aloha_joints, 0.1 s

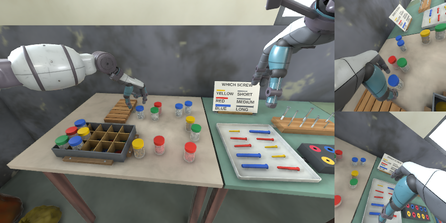R joints 138 47 -73 121 75 -98 70, 670 -116 305, 0 0 -100, 100 0 0, 119, tips 21 -14 152, 30 130 154, 6 130 155. L joints -38 113 73 97 98 -51 -3, 795 380 102, -2 0 -100, -85 52 2, 39, tips 22 -17 153, 21 -99 155, 8 -54 93. Torso joints 287. Camera 261 28 455, 79 27 -55, 32 -95 0
[-0.666, 1.964, 1.279, 1.699, 1.713, -0.895, -0.061, 0.33, 0.022, -0.017, 0.153, 0.021, -0.099, 0.155, 0.008, -0.054, 0.093, 2.416, 0.821, -1.267, 2.107, 1.315, -1.702, 1.225, 1.00, 0.021, -0.014, 0.152, 0.030, 0.130, 0.154, 0.006, 0.130, 0.155, 0.287]

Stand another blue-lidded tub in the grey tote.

[-0.664, 1.981, 1.272, 1.685, 1.711, -0.880, -0.058, 0.33, 0.022, -0.017, 0.153, 0.021, -0.098, 0.155, 0.008, -0.054, 0.092, 2.418, 0.820, -1.266, 2.107, 1.317, -1.703, 1.226, 1.00, 0.021, -0.014, 0.152, 0.030, 0.130, 0.154, 0.006, 0.130, 0.155, 0.286]
